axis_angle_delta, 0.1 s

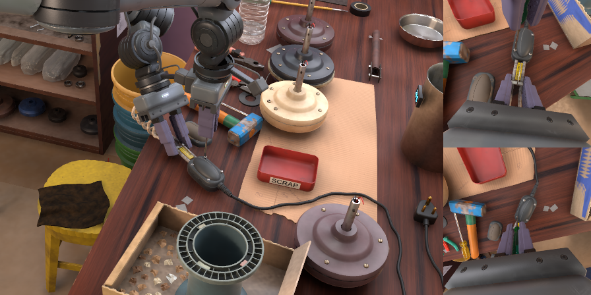R 493 78 109, 0 0 -100, -8 -100 0, 13. L 431 103 21, 52 -38 -77, -58 -81 1, 25. Camera 642 -720 782, -11 74 -66, 97 23 9

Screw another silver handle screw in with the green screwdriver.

right position: 0.0 0.0 -0.4; rotation: 0.00 0.00 -1.00 27.0; gripper: 0.0
left position: 0.0 0.0 0.0; rotation: 0.55 -0.72 -0.43 0.2; gripper: 0.0
